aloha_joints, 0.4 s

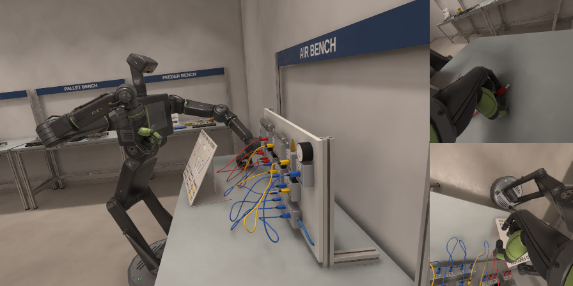R joints 90 88 -67 116 112 -97 -152, 375 -364 321, 67 28 -69, -73 12 -67, 15, tips 17 26 107, 17 68 108, 6 44 74, -10 40 66, -21 39 60. L joints 76 21 -118 51 -84 98 18, 470 309 -4, 5 28 -96, 95 -32 -4, 14, tips 17 -26 106, 17 -68 108, 6 -43 74, -10 -41 66, -21 -39 60. Torso joints 459. Base. Camera 968 -1085 554, -43 87 -25, 90 42 -11
[1.328, 0.367, -2.063, 0.892, -1.466, 1.707, 0.312, 0.15, 0.017, -0.026, 0.106, 0.017, -0.068, 0.108, 0.006, -0.043, 0.074, -0.010, -0.041, 0.066, -0.021, -0.039, 0.060, 1.564, 1.529, -1.166, 2.030, 1.957, -1.685, -2.654, 0.15, 0.017, 0.026, 0.107, 0.017, 0.068, 0.108, 0.006, 0.044, 0.074, -0.010, 0.040, 0.066, -0.021, 0.039, 0.060, 0.459, 0.000, 0.000, 0.000]

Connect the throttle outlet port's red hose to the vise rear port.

[1.319, 0.363, -2.065, 0.882, -1.465, 1.706, 0.309, 0.06, 0.017, -0.030, 0.107, 0.019, -0.058, 0.108, 0.006, -0.043, 0.074, -0.010, -0.041, 0.066, -0.021, -0.039, 0.060, 1.565, 1.528, -1.165, 2.030, 1.957, -1.686, -2.653, 0.15, 0.017, 0.026, 0.107, 0.017, 0.068, 0.108, 0.006, 0.044, 0.075, -0.010, 0.040, 0.066, -0.021, 0.039, 0.060, 0.459, 0.000, 0.000, 0.000]
